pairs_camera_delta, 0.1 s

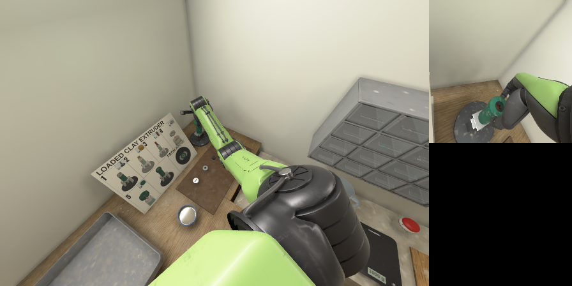R -97 -129 865, 0 62 78, -12 -78 62, 27, tips 16 17 125, 15 72 125, 6 45 69, -10 42 62. Base. Head -38 52. Camera 754, 0 -62 -78

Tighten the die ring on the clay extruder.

position x=+0 y=+0 z=-1 rotation rx=+0.0 ry=+0.1 rz=+0.0 grip=+4 thumb thumb_x=+0 thumb_y=-3 thumb_z=-1 index index_x=-1 index_y=+5 index_z=+0 middle middle_x=+0 middle_y=+0 middle_z=-1 ring ring_x=+0 ring_y=+0 ring_z=+0 | base forward=+0 left=+0 turn_left=+0.0
